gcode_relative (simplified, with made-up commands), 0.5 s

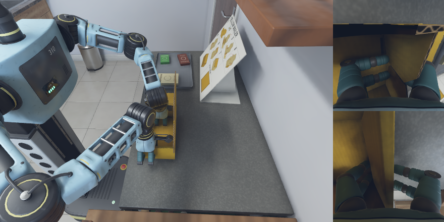R 437 -123 876, 0 0 -100, 2 -100 0, 42, tips 19 -45 130, 19 13 110, -19 15 109, -19 -47 131. L 459 97 857, -1 42 -91, -3 91 42, 0, tips 19 8 110, 19 -6 105, -19 -4 105, -19 10 110. Base. Camera 564 -476 1494, -10 69 -72, 99 11 -4

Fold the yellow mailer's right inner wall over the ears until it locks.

T1 G91 G1 X0.4 Y0.4 Z-0.3 A0.0 B0.0 C0.0 S0.0
T1 M100 (thumb) 0.0 23.9 -5.6
T1 M100 (index) 0.0 -15.5 -13.9
T1 M100 (middle) 0.0 -18.1 -13.4
T1 M100 (ring) 0.0 37.7 -7.5
T2 G91 G1 X-0.1 Y-0.3 Z-0.1
